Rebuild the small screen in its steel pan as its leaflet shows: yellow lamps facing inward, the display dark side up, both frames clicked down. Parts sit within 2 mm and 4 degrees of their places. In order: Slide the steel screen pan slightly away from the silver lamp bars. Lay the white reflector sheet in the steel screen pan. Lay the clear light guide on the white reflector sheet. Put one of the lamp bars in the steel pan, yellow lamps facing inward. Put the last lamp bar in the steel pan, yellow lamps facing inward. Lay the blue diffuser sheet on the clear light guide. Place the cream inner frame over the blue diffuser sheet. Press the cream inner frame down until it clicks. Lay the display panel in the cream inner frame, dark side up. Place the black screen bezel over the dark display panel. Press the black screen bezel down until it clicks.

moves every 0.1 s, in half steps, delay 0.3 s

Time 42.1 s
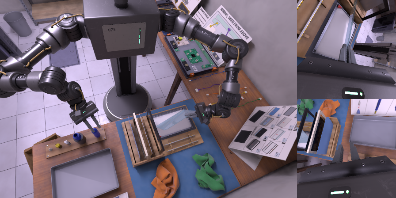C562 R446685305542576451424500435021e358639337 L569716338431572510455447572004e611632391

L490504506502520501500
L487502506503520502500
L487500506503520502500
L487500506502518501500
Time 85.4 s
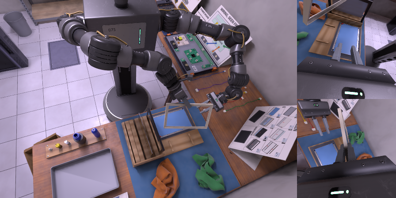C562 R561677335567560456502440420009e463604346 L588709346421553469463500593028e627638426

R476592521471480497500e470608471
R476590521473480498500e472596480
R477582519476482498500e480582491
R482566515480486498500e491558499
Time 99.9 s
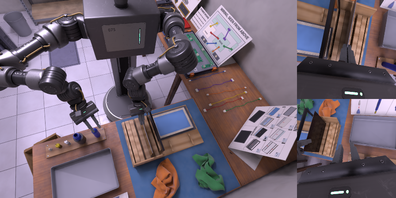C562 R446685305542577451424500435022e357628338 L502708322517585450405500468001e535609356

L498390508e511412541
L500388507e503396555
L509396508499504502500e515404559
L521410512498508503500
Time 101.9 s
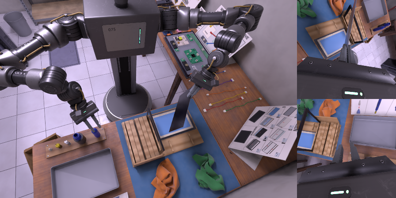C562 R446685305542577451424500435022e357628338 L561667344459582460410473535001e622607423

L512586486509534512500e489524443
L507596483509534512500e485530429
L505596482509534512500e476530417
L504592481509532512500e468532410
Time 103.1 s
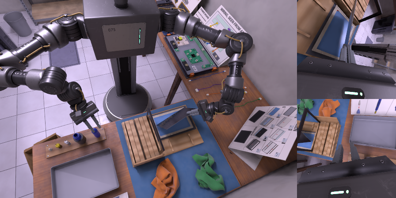C562 R446685305542577451424500435022e357628338 L569708339431572507453448571001e613625395

hold
hold
L500502500
L500506500
L498514499500502500500
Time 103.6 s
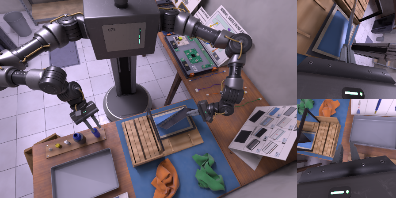C562 R446685305542577451424500435022e357628338 L570709339431572508453448571001e613626394

L498518499500504500500
L496518500502508501500
L492514502502512501500e483516477
L489508503502516501500e477508471
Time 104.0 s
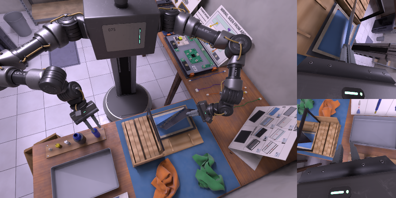C562 R446685305542577451424500435022e357628338 L570711338431572508454448572001e612626393

L487504506502518501500
L487504506502520501500
L487504506503522499500e469502462
L489504507503518499500
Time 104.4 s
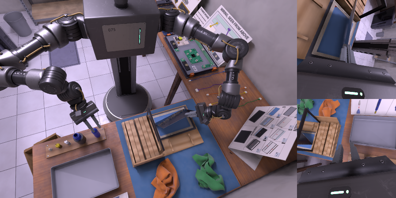C562 R446685305542577451424500435022e357628338 L568713339432571516461446575001e609629388

L491502508502512501500
L494502510502508501500
L495502509
hold
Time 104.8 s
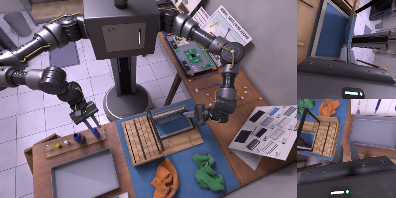C562 R446685305542577451424500435022e357628338 L566714340434571525471445578001e603628382

hold
hold
R511500504500502500500 L504512493500500500527
R529502510500504500500 L507522483
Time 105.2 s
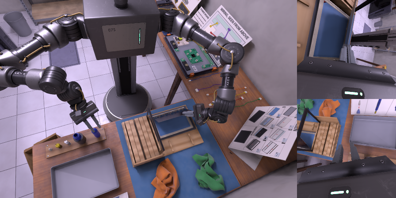C562 R446685305542577451424500435022e357628338 L565714341434570527473444579001e602628381

R556504516500508500500 L512532475498498499500
R578506521500512500500e613464452 L512534470497498498500
R596506530500514500500e650436452 L513536469492500498500
R600504534500516500500e667412466 L511536472492500498500
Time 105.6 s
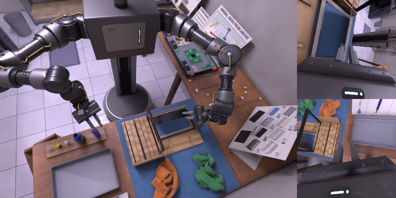C562 R450686306541577450423500436022e360627336 L566716339434570528473444579023e600630379

R602506535500516500500e684406485 L510536474490500497500
R598506533500516500500e685414507 L508536477490500497500
R598506533500516500500e679430522 L507538479490500497500
R598506533500516500500e672444538 L505536482491500495500
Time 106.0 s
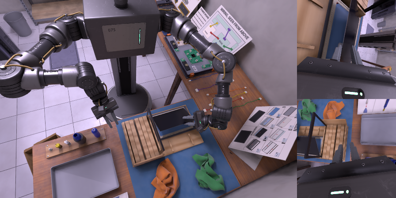C562 R469687312536577447417500444022e387616327 L568724333435572524472448581028e596635374

R598508533500516500500e661458548 L504532484491500495500
R598506533500516500500e645478553 L506526485492498498500
R596506534500516500500 L507518483494498499500
R591506531500514500500 L505508482
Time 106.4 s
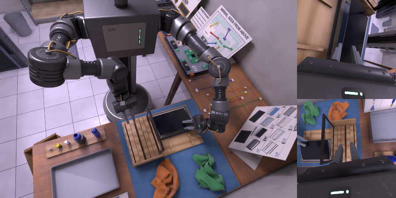C562 R489689318530576443411500454022e423602329 L569731329437575520471454584028e593641372

R574506524500512500500 L505492482
R560504520500510500500 L504478484
R539502516500506500500 L506458490497500501500
R526500510500504500500 L507446500495500501500
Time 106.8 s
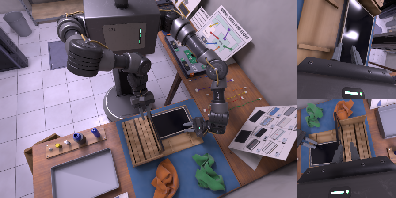C562 R508690323523576440407500464022e449600339 L571734325437576517470457585028e591645371

L516446516485496505500
R503500502 L523456532476494509500
L531462543469492514500
L535464548468492516500
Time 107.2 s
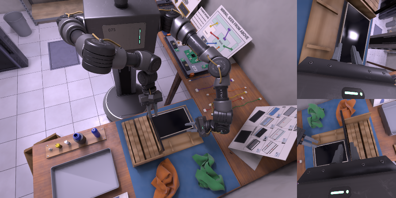C562 R516690326520577439405499468022e459602344 L572726324437576515471459586028e592640372

L535464548465492517500
L533464547465492517500
L530466547466492515500
L531468546468492516500
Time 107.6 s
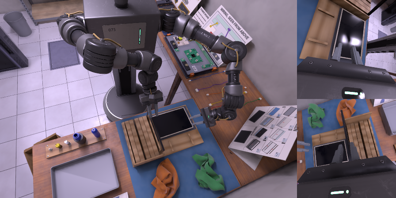C562 R516690326520577439405499468022e460602345 L579718332429571496469475592028e611635391

L528472539471494514500
L523478532478496510500
L513484521484496507500
L507490511491498504500
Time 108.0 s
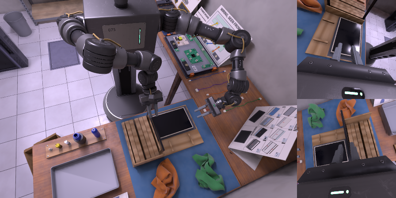C562 R516690326520577439405500468022e460602345 L585712341423559476466493594028e624636415

L503496506496500502500
L502498501499500502500
hold
hold
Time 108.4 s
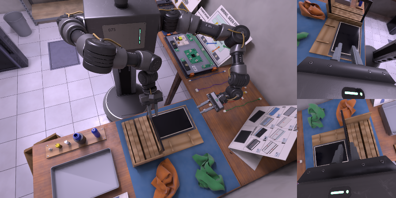C562 R516690326520577439405500468022e460602345 L588709345421553469464501593028e627638426

hold
R500506496
R501512489
R505524480
R509532473
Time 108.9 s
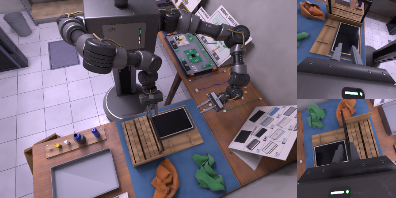C562 R516690326520577439405500468022e460602345 L588709345421553469464501593028e627638426

R511538469
R509536468
R509534473 L499500502
R508532474
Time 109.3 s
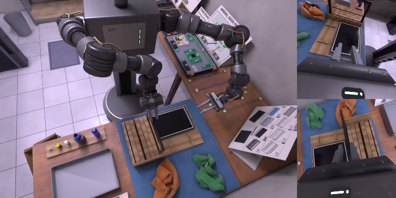C562 R517695322520577439405499468022e460606343 L588709345421553469464501593028e627638426

R507526479
R505522482
R503516486
R502510492
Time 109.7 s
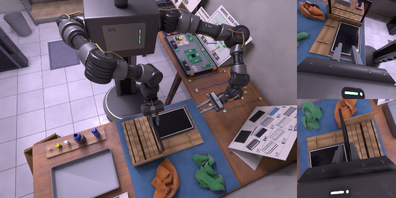C562 R519702316520577439405499468022e460613341 L588709345421553469464501593028e627638426

hold
Re496508495
hold
R500500500
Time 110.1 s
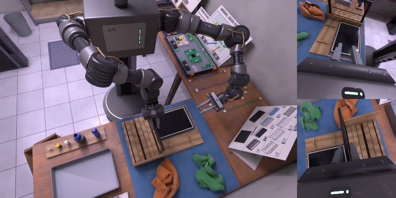C562 R520706313520577439405499468022e460616340 L588709345421553469464500593028e627638426

hold
R500500500500500500478
hold
hold
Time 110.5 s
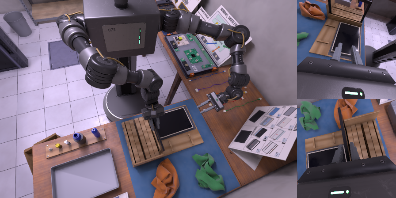C562 R520706313520577439405500468022e460617340 L588709345421553469464501593028e627638426

hold
hold
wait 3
R499492502
R499478502
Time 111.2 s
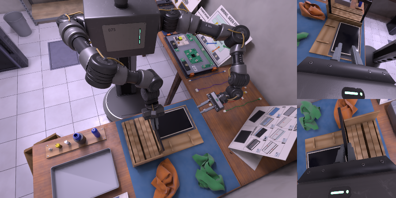C562 R520706313520577439405500468008e460617340 L588709345421553469464500593028e627638426

R499456502
R499432502
R509428505497492501500
R525448509494482503500
